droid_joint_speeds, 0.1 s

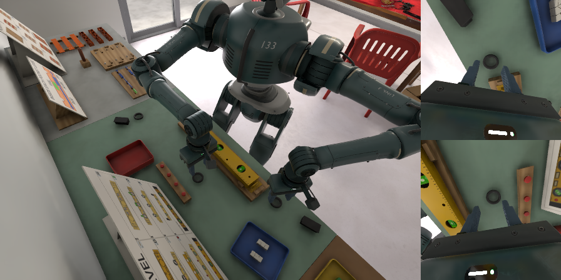R joints 79 6 -85 83 -101 92 1, 442 47 64, -1 1 -100, 97 -26 -1, 49. L joints 106 72 -122 122 -95 73 -85, 363 314 45, 0 0 -100, 71 -70 0, 49. Torso joints 367. Base. Camera 763 296 707, -53 -35 -77, -59 80 5

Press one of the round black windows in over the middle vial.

[-0.06, -0.02, -0.05, -0.11, -0.05, -0.09, -0.09, 0.55, 0.00, -0.01, 0.00, -0.01, 0.00, 0.00, 0.00, 0.56, 0.001, 0.000, 0.000, 0.00]
